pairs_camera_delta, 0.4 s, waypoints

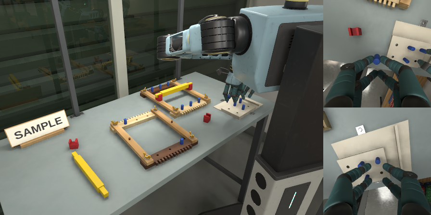R 430 -67 1242, -1 87 50, 90 -21 38, 24, tips 19 -20 131, 19 20 131, -19 20 131, -19 -20 131. L 327 -43 1111, 0 86 51, 62 -40 68, 9, tips 19 12 131, 19 -14 131, -19 -5 131, -19 7 131. Base. Camera 641, 1 -86 -50

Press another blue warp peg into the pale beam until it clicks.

R: position x=+0 y=+0 z=+1 rotation rx=+0.0 ry=-0.1 rz=+0.2 grip=-1 thumb thumb_x=+0 thumb_y=-1 thumb_z=+0 index index_x=+0 index_y=+0 index_z=+0 middle middle_x=+0 middle_y=+0 middle_z=+0 ring ring_x=+0 ring_y=+0 ring_z=+0 | L: position x=-8 y=-1 z=-5 rotation rx=-0.3 ry=-6.6 rz=-3.5 grip=-9 thumb thumb_x=+0 thumb_y=-5 thumb_z=-2 index index_x=+0 index_y=+8 index_z=-3 middle middle_x=+0 middle_y=+7 middle_z=-3 ring ring_x=+0 ring_y=-6 ring_z=-3 | base forward=+0 left=+0 turn_left=+0.0
